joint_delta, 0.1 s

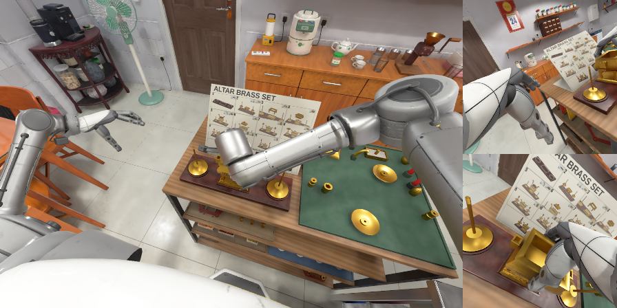R joints 89 17 -102 115 46 -82 128, 504 130 110, -7 2 -100, 100 -1 -7, 84, tips 10 -1 134, 26 99 135, 8 99 136, -10 100 131. L joints -13 48 35 115 92 -69 -20, 467 524 177, 25 -38 -89, -88 30 -38, 104, tips 9 10 133, 25 -112 135, 6 -113 135, -11 -113 131. Torso joints 798. Base. Camera 128 27 652, 60 19 -78, 30 -95 0

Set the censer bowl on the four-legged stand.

R498499501499500501500485t498522500i498486500m500493499r500496500
